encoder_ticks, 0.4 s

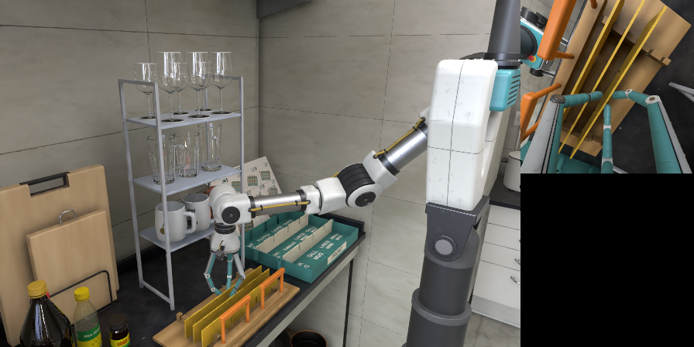R joints 39 -10 -59 57 28 -88 51, 545 132 65, 0 0 -100, 100 5 0, 22, tips 0 -17 199, 14 9 199, -15 9 199. Torso joints 548. Base. Camera -143 823 746, 60 -74 -31, -77 -63 1
2493,1929,1377,2699,2366,1047,2625,22,0,-17,199,14,9,199,-15,9,199,548,0,0,2048

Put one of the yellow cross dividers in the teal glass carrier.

2493,1929,1378,2700,2366,1047,2626,9,0,-10,199,8,5,199,-9,5,199,548,0,0,2048
